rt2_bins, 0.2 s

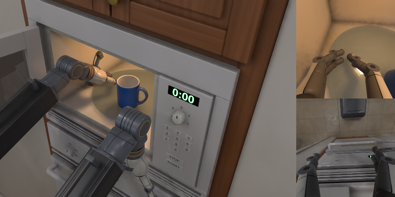R 563 -170 1220, 0 0 -100, 0 100 0, 126, tips 0 -75 146, 12 74 147, -12 74 147. L 880 174 1276, 80 1 -61, 2 -100 0, 6, tips 0 12 145, 12 -11 147, -12 -11 146. Camera 96 -512 1980, 67 43 -61, 57 -82 5

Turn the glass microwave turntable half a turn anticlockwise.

0 128 128 128 128 128 128 0 128 128 128 128 128 128 128 128 128 106 121 128 128 128 123 242 128 128 128 128 128 128 128 128 128
